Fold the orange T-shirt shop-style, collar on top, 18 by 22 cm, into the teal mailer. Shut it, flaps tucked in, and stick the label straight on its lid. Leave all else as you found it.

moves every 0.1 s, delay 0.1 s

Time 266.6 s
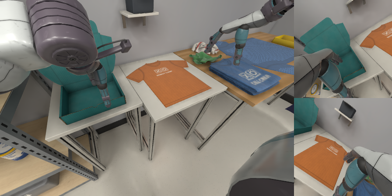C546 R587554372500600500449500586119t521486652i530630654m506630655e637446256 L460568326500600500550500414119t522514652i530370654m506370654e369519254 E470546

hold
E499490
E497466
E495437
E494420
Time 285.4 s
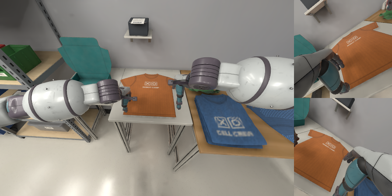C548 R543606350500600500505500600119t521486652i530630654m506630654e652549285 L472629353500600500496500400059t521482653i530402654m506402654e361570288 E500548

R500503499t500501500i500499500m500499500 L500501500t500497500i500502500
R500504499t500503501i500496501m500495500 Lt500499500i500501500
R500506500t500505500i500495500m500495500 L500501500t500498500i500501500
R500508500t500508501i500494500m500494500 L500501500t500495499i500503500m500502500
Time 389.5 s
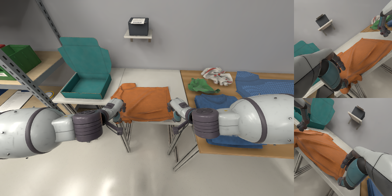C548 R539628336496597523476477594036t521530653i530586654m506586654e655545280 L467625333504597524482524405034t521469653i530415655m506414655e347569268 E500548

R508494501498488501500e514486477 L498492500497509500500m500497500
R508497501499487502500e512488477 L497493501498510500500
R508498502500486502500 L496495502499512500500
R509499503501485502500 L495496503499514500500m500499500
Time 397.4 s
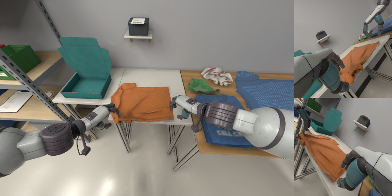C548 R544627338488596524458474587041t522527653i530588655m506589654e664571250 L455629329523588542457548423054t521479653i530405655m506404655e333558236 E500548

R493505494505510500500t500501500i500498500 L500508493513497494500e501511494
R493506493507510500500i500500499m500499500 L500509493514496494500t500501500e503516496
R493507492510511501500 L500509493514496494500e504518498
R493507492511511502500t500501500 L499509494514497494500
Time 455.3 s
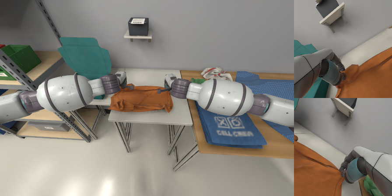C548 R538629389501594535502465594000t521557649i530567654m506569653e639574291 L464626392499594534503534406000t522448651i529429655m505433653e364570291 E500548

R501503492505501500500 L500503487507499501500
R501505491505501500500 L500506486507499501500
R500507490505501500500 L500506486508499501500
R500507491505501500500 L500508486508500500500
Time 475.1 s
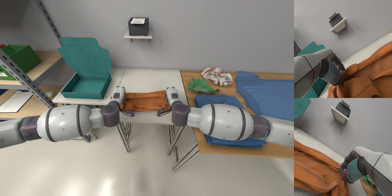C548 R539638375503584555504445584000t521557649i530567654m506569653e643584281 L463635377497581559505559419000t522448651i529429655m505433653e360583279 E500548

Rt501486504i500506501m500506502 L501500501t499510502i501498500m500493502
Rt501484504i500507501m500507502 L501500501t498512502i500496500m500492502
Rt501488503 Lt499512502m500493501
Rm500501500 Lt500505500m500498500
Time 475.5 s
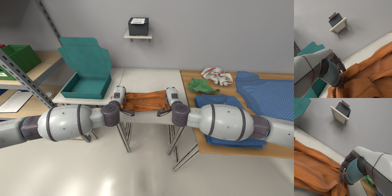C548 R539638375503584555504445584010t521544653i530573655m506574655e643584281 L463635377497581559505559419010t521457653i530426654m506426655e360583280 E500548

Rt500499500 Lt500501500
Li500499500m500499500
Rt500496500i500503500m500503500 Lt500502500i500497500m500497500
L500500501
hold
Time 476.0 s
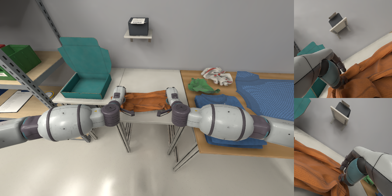C548 R539638375503584555504445584015t521540653i530576655m506576654e643584281 L463635377497581559505559419017t521461653i530423655m506423654e360583280 E500548

hold
Rt500498500
Rt500497500i500501500m500501500 Lt500502500i500499500m500499500
Rt500493500i500503500m500504500 Lt500503500i500497500m500497500
Rt500493500i500503500 Lm500497500
Rt500493500
Rt500493501i500502500 Lt500501500m500499500
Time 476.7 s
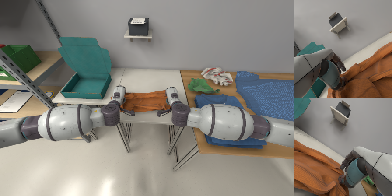C548 R539637375503584555504445584023t521537653i530580655m506581654e643584281 L463635377497581559505559419024t521464653i530420655m506420655e360583280 E500548

R500500499t500493501m500501500 L500498499499500500500t500502500i500499500m500499500e499495502
R500498498499499500500t500492501i500502500m500502500 L500496498m500499500
R500495496498499500500 L499492497498500500500t500502500i500498500m500498500
R501491494497500500500t500493501i500502500m500502500 L499490496497500500500
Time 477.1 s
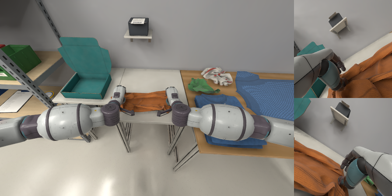C548 R539637374503584554504446584029t522533653i530582655m506582655e643584281 L463634377497581558505559419027t521466653i530418655m506418655e360582280 E500548

R500488493497500500500 L499486496496500500500t501502500i500498500m500498500
R500487494496499500500t500501500i500502500m500502500 L499486496495501500500
R500488496496499500500t500503500e504487503 L499487497495501500500t500502500i500498500m500498500
R500487497495499500500i500502500m500502500 L499488498495501500500t500501500
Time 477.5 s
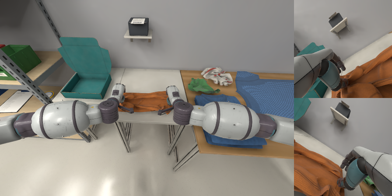C548 R539633372502586550503450586037t521527654i530584655m506584655e645581281 L463630375497584554504554416031t521468653i530416655m506416655e358579280 E500548

R499487499494498500500m500501500 L499488500493501500500t500502500i499498500m500498500
R498488500493498500500t500500499i500502500m500501500 L498488502492502500500e495483504
R497487501492497499500m500501500 L497487504490503500500t500502500i500498500m500498500e495479505
R496486501490496499500t500499500 L497487504488504500500e494478504
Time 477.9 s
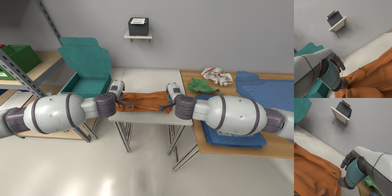C548 R539628371501590544501456590036t522530653i530586655m506586655e646576282 L462625375498589546502546411035t521470653i530414655m506414655e357574281 E500548

R495485502488494499500i500501500m500501500 L496486505487505500500t500502500e495477504
R494486502487494499500t500498501i500501500m500502500 L496487505487506500500i500499500m500499500
R493486502487493499500t500499500 L496488506486507501500t500502500i500499500m500499500
R492486502488492500500t500499500i500501500 L496488506486508501500i500499500m500499500
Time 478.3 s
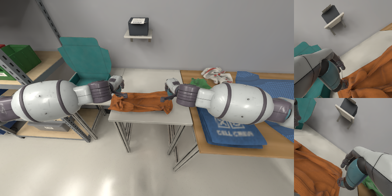C548 R537623371500596529494471596039t521528653i530588655m506588655e646568286 L461620376500595531496531405038t521471653i530413655m506413655e355565283 E500548

R492487502488492500500t500499500i500501500m500501500 L496489506487508500500t500502500i500498500m500498500
R491489501489492499500 L496490506489508500500
R491491501492492499500t500498500i500502500m500501500 L496492506492508500500i500498500m500498500
R491493501494491500500t500499500i500501500 L496494505494509500500t500501500
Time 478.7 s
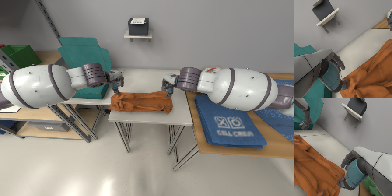C548 R533618371499599513483488598041t521527653i530589655m506589655e644562290 L459616377501599513484513402042t521473653i530411655m506411655e354557285 E500548

R490494501496490500500t500499500i500501500m500501500e497490506 L496496504495510500500
R490495501497489500500t500499500e497490506 L496496503497511500500t500501500
R487496501498488500500i500501500m500501500 L495497504498512501500
R486497500498486499500 L494499503498514501500t500501500i500499500m500499500e497490498
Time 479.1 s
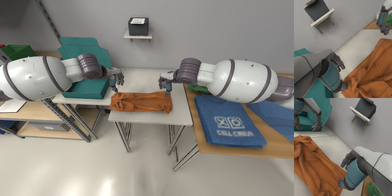C548 R529615371499600506469494595043t521526653i530590655m506590655e643558293 L458614379502600506470506405044t521474653i530410655m506409655e353554284 E500548

R485496501498484499500t500499500 L495498504498516501500
R484497501498483499500m500501500 L495498504498517501500t500501500
R482498501498482499500t500499500i500501500 L495499504497518501500
R481497501498481498500 L494498505497518501500t501501500
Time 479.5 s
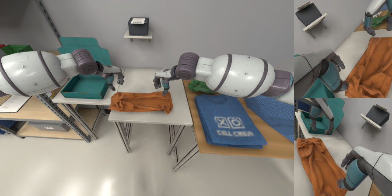C548 R523614371500600503449498586045t521525653i530591655m506591655e641556296 L456613380500600503450502414045t521475653i530409655m506409655e352550284 E500548

R482497501498481498500t500499500 L494498505498519502500
R482498500498482498500m500501500e488492513 L495499504498519502500t500501500i500499500m500499500
R483498500498483499500e487492513 L496499503498518502500t500501500
R483497500498483499500t500499500i500501500 L496498503498517501500
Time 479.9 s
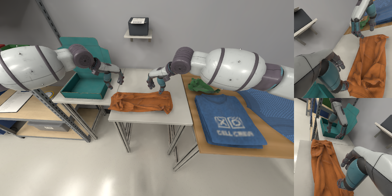C549 R516613371503600500428502569047t521524653i530592655m506592655e636553301 L453613381498600500428498430046t521476653i530409655m506408655e353549285 E500548

R485499500498484498500 L496499503498516502500
R486499501498486498500 L496499503498514502500t500501500i500499500m500499500
R488499501498488499500 L497499503498512502500
R490499500499490499500t500499500m500501500 L498500502499510501500e506498508
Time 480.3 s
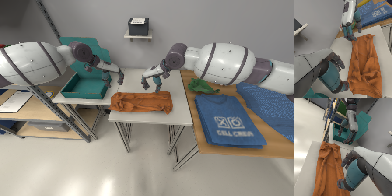C548 R509613371505600498414505551048t521524653i530592655m506592655e630552307 L452612383495600498414495449048t521476653i530408655m506407655e356549288 E500548

R494499500499493499500 L499500501499507501500
R496499499499496500500 L499499500499504501500
R498500500500498500500 L499499500
hold
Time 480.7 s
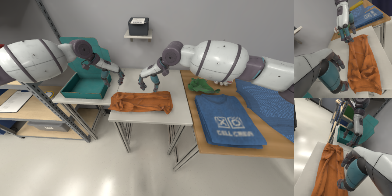C549 R506612371507600497409507541049t521523653i530592655m506593655e627552309 L451612383494600497409493459049t521477653i530407655m506407655e357549290 E500548

R500500500
hold
Rt500499500i500501500
R499500500 L500500500500501499500
R497500499500499499500 L499501501t500501500
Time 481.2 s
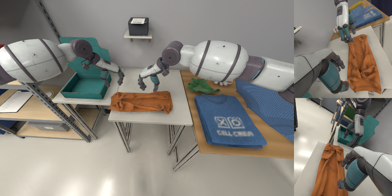C548 R506612371507600498409507540050t521523653i530593655m506593655e626552310 L451612383494600497409493459049t521477653i530407655m506407655e357549291 E500548

R494500498500498498500t501499500i499501500m500501500 L496501502500503498500
R491500497500498498500 L495502502499504497500
R488501495500498497500t500499500i500501500m500502500 L494502502499505496500
R486501494500497496500t500499500m500501500e487493510 L493503503498506496500i500499500m500499500
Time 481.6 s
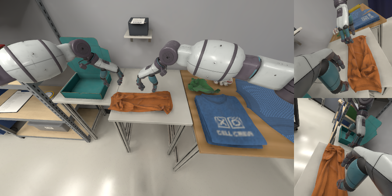C548 R503612370509600498408509538052t521522653i529594655m506594655e624552311 L449613384497600496407496463050t521477653i530407655m506407655e357550290 E500548

R484500494500496495500t500498500i500502500m500501500 L492503503498507495500
R483500494500496495500t500499500i500501500 L491503504498507494500
R481501493500495494500t500498500i500502500m500501500 L491504504498508494500
R479501493501495494500t500499500i500501500 L490504504498508494500
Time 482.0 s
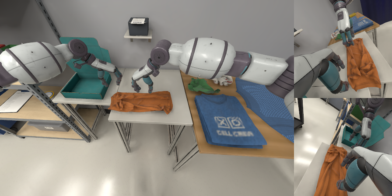C548 R497612367516599499407515533054t521521653i530595655m506595655e618549316 L446614385504600494404502472051t521477653i530406655m506406655e358553290 E500548

R478500492501495494500t500499500i500501500m500501500 L490504504498508494500
R478500492500495494500t500499500 L490504505497509493500
R477500492500495494500i500501500m500501500e473491514 L490503505497509493500
R477501493501496493500 L490504505498509494500t500501501i500499500
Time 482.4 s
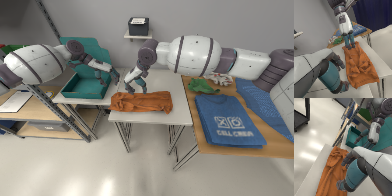C548 R488612364525597501406523526056t521520653i530596655m506596655e608548322 L443615387513599490402511485051t521477653i530406655m506406655e360557292 E500548

R477501493501496493500t500498500i500502500m500502500 L490504504498508495500t500501501
R478501492501496494500t500499500i500501500m500501500 L492503504498507495500t500501500
R479500493501496494500t500498500i500501500m500501500 L493503503498507495500
R480501494501496494500i500501500 L493503503498507495500m500499500
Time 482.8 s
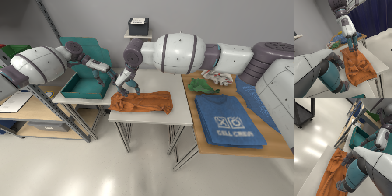C548 R479613361533594504408532521059t521518653i530598655m506598655e596545327 L439616388520597486402519495052t521478654i530405655m506406655e364561295 E500548

R480501495500497495500m500501500 L494502503498506496500e509501508
R481502495500497495500 L495503503499504497500
R482501496501498495500t500499500i500501500m500502500e474492507 L496501502499503499500
R482502496501498495500 L498501501499502499500
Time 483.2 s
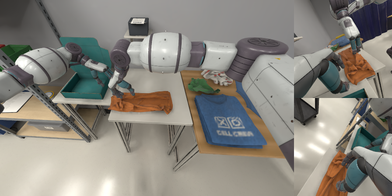C549 R472613359540591506410539517061t521517653i530598655m506599655e585543330 L437617389524595482403525502053t521479653i530405655m506405655e367562298 E500548

R481503496501498495500i500501500
R481505496501498495500t500499500i500501500
R480506497502498495500i500501500
R480507497502498495500t500499500i500501500
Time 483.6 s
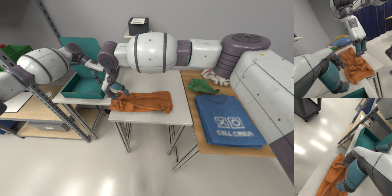C548 R464615358547588508412545515063t521516653i530599655m506600655e574541333 L437617390525595481403526504053t521479653i530405655m506405655e369563299 E500548

R480508496501498495500i500501500m500501500
R479508497501498495500t500499500i500501500e470497502
R479509497502498495500
R480508498502499495500t501498500i500501500m500501500
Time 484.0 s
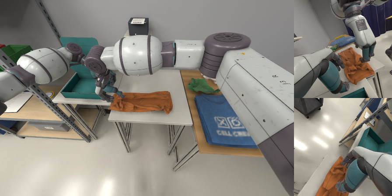C548 R456618357553584511415552514064t521516653i530600655m506601655e562541334 L437617390524595481403526504053t521479653i530405655m506405655e368563299 E500548

R481509497502499495500
R482509497501498495500i500501500
R483509497501498495500
R484508498501499496500t500499500i500501500m500501500e476509498
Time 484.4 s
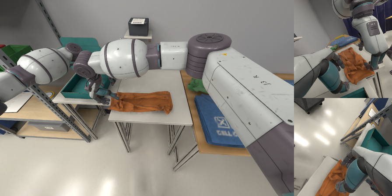C548 R449622356559580513419558513067t522514653i530601655m506601655e549542334 L437618390524595481403526504053t521479653i530405655m506405655e369563299 E500548

R485508498502499497500e479514498
R488508498502499497500i500501500e484516497
R489505499501499497500e484513497
R492504499501499498500t500499500i500501500m500501500e488512497
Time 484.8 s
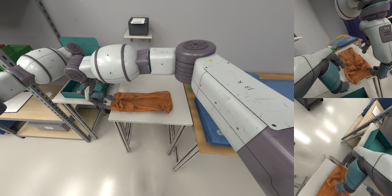C549 R443624355563576516422561513068t522514653i530602655m506602655e540546333 L437617390524595481403526504053t521479653i530405655m506405655e368563299 E500548

R494505499e492514498
R496502500501500499500e496511498
R499501500500500499500e497508499
hold
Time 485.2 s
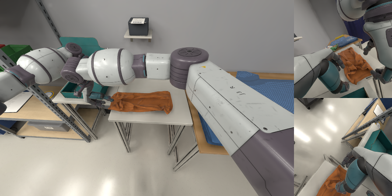C548 R441625355564575516423563513069t521513653i530603655m505603655e537551332 L437617389524595481403526504053t521479653i530405655m506405655e368563299 E500548

R500500500
hold
hold
hold
R500502500e501505499
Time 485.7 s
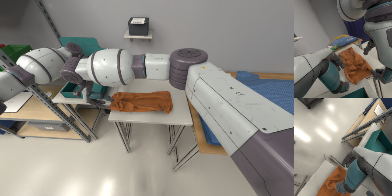C548 R441625355564575516424563513069t521513653i530603655m505603655e536552332 L437617389524595481403526504053t521479653i530405655m506405655e368563299 E500548

R500505500e501511498
R499509501e500516497
R499512501e499518497
R498515501
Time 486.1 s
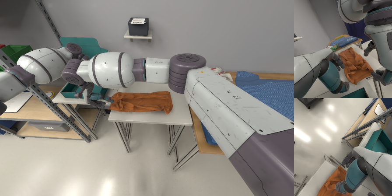C548 R440628355564575516423563513069t521513653i530603655m505603655e536556331 L437617390524595481403526504053t521479653i530405655m506405655e368563299 E500548

R498517501
R498517501
R499517500e499517496
R498516500e499522494
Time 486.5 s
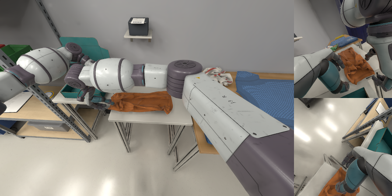C548 R440635355565575516424563513069t521513653i530603655m505603655e535561330 L437617390524595481403526504053t521479653i530405655m506405655e368563299 E500548

R498514501e499520494
R499510501
R500507500
R502503500
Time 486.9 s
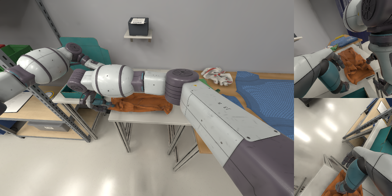C549 R439640356564575516424563513069t521513653i530603655m505603655e534569328 L437617390524595481403526504053t521479653i530405655m506405655e368563299 E500548

R504501500
R508500501
R510499500
R511499500
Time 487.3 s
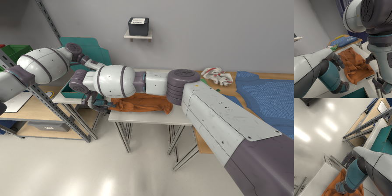C548 R442640356564575516423563513069t521513653i530603655m505603655e536569328 L437617390524595481403526504053t521479653i530405655m506405655e369563299 E500548

R511499500
R509499500
R507499500
R504498501
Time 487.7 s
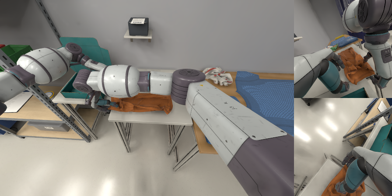C548 R445640356564575517423563513069t521513653i530603655m505603655e540569329 L437617390524595481403526504053t521479653i530405655m506405655e368563299 E500548

R502496500
R501493500
R501491500
R500490500
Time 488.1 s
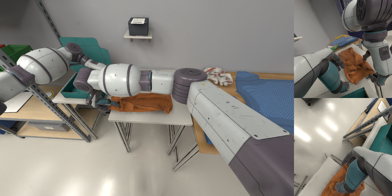C548 R447638356564575516423563513069t521513653i530603655m505603655e542568329 L437617390524595481403526504053t521479653i530405655m506405655e369563299 E500548

R500490500
R500490500
R501491500
R500493500
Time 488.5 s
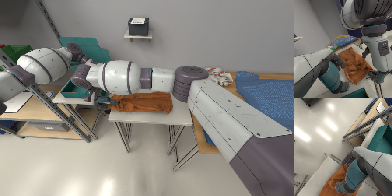C548 R447634356564575516423563513069t521513653i530603655m505603655e542567330 L437617390524595481403526504053t521479653i530405655m506405655e368563299 E500548

R500495500
hold
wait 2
R502500500
R504501500
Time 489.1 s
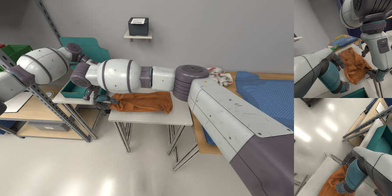C548 R447632356564575516423563513069t521513653i530603655m505603655e542566330 L437617390524595481403526504053t521479653i530405655m506405655e368563299 E500548

R507501500
R508501500e509498501
R510501501e510497502
R510501501
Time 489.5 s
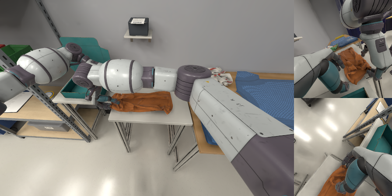C548 R449632356564575517423563513069t521513653i530603655m505603655e545566330 L437617390524595481403526504053t521479653i530405655m506405655e368563299 E500548

R508501500
R505500500
hold
hold
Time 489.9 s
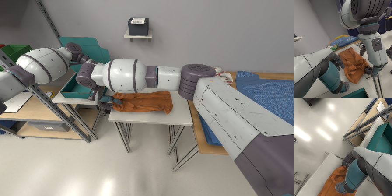C548 R452632356564575517423563513069t521513653i530603655m505603655e548565331 L437617389524595481403526504053t521479653i530405655m506405655e368563299 E500548

hold
hold
Rt500501500m500499500 L502502500t500501500
R500500501t500505500i500497500m500498500 L504503499500500501500
R499501501t500501500i500499500 L507505499
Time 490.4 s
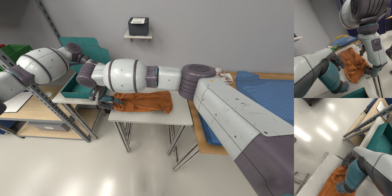C548 R453633356564575516423563513069t521513653i530603655m505603655e548565331 L437617390524595481403526504053t521479653i530405655m506405655e368563299 E500548

R498501500t500504500i500496500m500495500 L509506498500500502500i500499500m500499500
R498502500t500504500i500495500m500494500 L511509498500501502500
R498502501m500494500 L513510498500501502500
R497502501t500504500i500495500m500494500 L514512498500500502500
